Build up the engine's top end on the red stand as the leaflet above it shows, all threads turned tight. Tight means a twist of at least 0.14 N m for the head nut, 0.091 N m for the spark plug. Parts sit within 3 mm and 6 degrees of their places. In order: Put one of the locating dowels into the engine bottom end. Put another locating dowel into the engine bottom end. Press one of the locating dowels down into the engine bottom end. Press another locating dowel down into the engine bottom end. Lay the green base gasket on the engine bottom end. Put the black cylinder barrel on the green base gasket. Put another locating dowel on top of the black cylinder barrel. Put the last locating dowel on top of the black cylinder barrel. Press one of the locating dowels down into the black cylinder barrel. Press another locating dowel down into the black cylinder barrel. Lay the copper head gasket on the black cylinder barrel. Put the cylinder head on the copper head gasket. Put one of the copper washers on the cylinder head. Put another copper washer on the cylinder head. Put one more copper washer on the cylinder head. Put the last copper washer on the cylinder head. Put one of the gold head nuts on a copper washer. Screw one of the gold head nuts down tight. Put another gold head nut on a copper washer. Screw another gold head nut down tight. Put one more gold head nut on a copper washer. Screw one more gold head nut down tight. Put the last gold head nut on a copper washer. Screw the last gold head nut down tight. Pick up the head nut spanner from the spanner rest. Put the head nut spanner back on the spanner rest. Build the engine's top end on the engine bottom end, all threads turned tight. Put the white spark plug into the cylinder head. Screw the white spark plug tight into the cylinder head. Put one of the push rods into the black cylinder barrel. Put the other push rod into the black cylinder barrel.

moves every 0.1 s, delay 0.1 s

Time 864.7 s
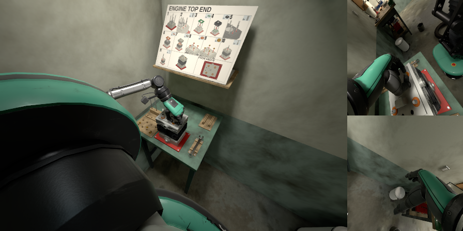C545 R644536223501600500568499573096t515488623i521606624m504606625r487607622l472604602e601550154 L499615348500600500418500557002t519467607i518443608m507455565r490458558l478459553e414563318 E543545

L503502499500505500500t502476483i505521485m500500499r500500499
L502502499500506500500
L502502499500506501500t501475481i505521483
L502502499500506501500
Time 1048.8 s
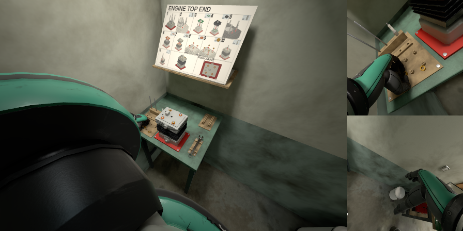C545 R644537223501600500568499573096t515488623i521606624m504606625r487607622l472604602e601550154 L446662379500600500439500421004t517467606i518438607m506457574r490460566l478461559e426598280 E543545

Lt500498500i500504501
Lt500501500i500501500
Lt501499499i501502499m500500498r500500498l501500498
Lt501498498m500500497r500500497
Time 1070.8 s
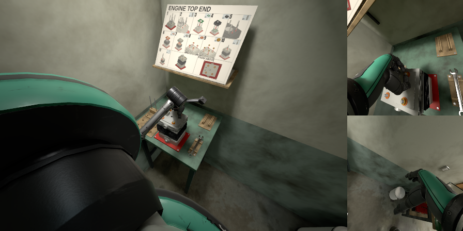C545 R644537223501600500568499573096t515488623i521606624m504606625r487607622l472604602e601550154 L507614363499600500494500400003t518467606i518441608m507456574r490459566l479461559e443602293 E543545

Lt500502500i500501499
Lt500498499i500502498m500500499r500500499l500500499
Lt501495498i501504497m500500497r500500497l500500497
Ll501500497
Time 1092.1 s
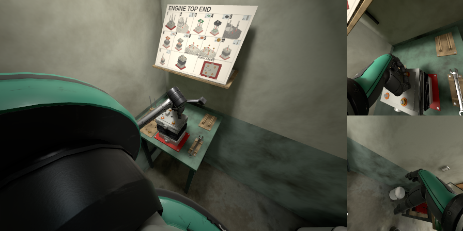C545 R644537223501600500568499573096t515488623i521606624m504606625r487607622l472604602e601550154 L507614363499600499494499400003t518467606i518442608m507457573r490460565l479461559e435596300 E543545

Lt500495498i501507497m500500497r500500497l501500497
L500500500500506500500m500500497r500500497
L500500500500516500500m500500497r500500497l500500498
L500500501500531500500m500500497r500500497l500500498
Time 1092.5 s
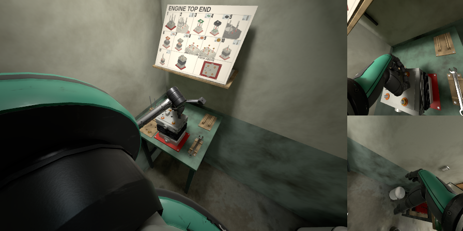C545 R644537223501600500568499573096t515488623i521606624m504606625r487607622l472604602e601550154 L507614363499600499488499401002t517466606i518442608m507457569r490460561l479461555e434595300 E543545

L500501501500545500500
L500501501500554500500m500500497r500499498l500499498
L501501501500556500500e473472514
L501501501500557499500
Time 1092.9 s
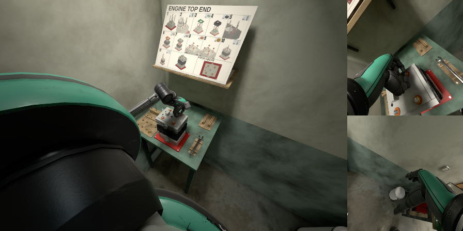C545 R644537223501600500568499573096t515488623i521606624m504606625r487607622l472604602e601550154 L507615363498600500431498427001t517466606i518442608m507457565r490460558l479460553e423588302 E543545

L501501500499557499500m500499498r499499498l500499499e496478523
L501501500499557499500
L501501500500557499500
L501500500500551499500m500499499r500498499l500499499
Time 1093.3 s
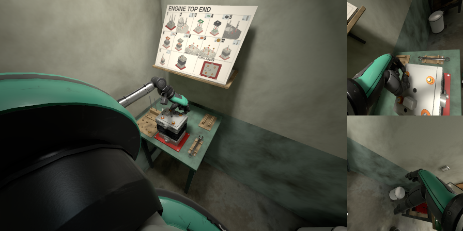C545 R644537223501600500568499573096t515488623i521606624m504606625r487607622l472604602e601550154 L508615363499600499400499499002t517466606i518442608m507456563r490459556l478459551e420578312 E543545

L501500500500541499500
L500500500500526500500
L500500500500512500500
hold
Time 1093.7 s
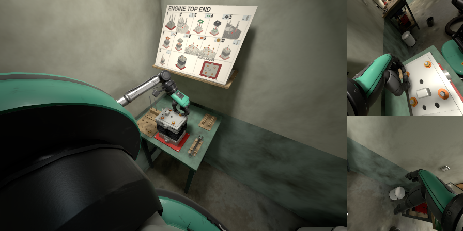C545 R644537223501600500568499573096t515488623i521606624m504606625r487607622l472604602e601550154 L508615363500600500412500547002t517466606i518442608m507455562r490457556l478458551e429575321 E543545

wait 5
Lt500498499i501504498
Lt500501500i500501500
Li500499500
Lt500502500i500498500
Lt500503500i500497500
Lt500503500i500497500
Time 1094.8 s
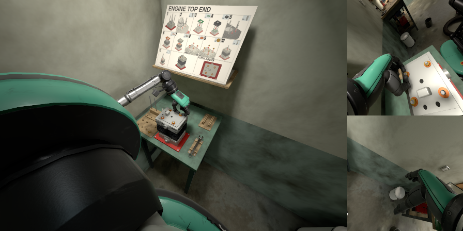C545 R644537223501600500568499573096t515488623i521606624m504606625r487607622l472604602e601550154 L508615363500600500412500548004t517467606i518441608m507455562r490457556l478458551e430575321 E543545

Lt500503500i499495499m500501504r500502504l500501503
Lm500502507r500501504
Lm499501508r500502507l501502506
Lm499500506l500501503
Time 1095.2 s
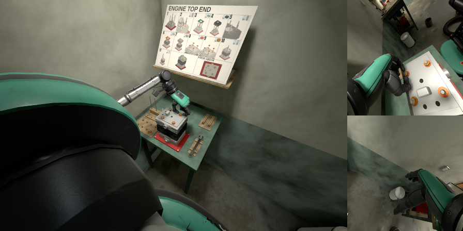C545 R644537223501600500568499573096t515488623i521606624m504606625r487607622l472604602e601550154 L508615363500600500412500548010t517471606i518436608m507456566r490458559l478459553e430575321 E543545

L500500500500494500500m500500505r500500503l500500503
L499500500500484500500m500500502r500500502l500500502
L498500500500469500500i500501500m500500502r500500502e479504483
L498500500500455500500
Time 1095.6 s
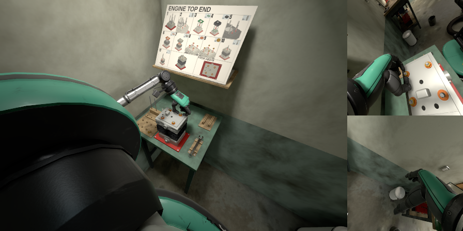C545 R644537223501600500568499573096t515488623i521606624m504606625r487607622l472604602e601550154 L508615363499600500408500539010t517471606i517435607m506457573r490459564l478460557e427576320 E543545

L498500500500447500500t500500501r500500502l501500501
L498499499500444500500e481509473
L499499499500443500500
L500500499501443500500l500501501e506524478
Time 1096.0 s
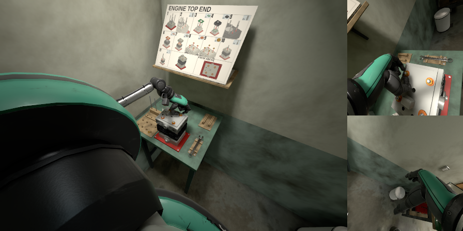C545 R644536223501600500568499573096t515488623i521606624m504606625r487607622l472604602e601550154 L507615363499600499404498471010t517471606i518435608m506457574r490459566l479460559e418578310 E543545

L500500500501443500500
L500500499500443500500
L500499499500449500500
L500499499500459501500
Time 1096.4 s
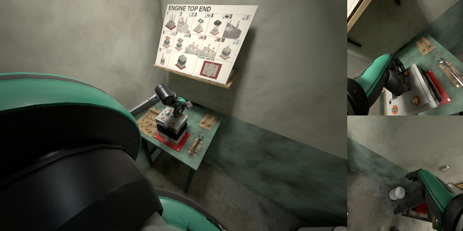C545 R644536223501600500568499573096t515488623i521606624m504606625r487607622l472604602e601550154 L507615363500600499454499411010t517471607i518435608m506457574r490459566l478461560e423588303 E543545

L500500499500473501500t500495500i501505500
hold
L500500500500497501500i500505500
Lt500500499i500505500
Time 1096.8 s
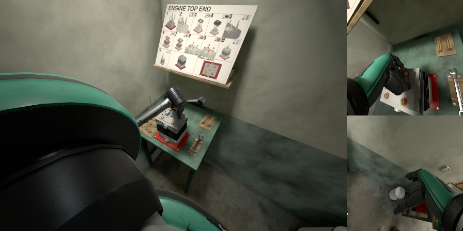C545 R644536223501600500568499573096t515488623i521606624m504606625r487607622l472604602e601550154 L506614363500600500494500400005t517468607i518439608m506457574r490459566l478461560e432594302 E543545

Lt500503499i500505500
Li500503500
Lt500499499i500502498r500500499
L500500499t501495498i501503497m500500497r500500497l501500498
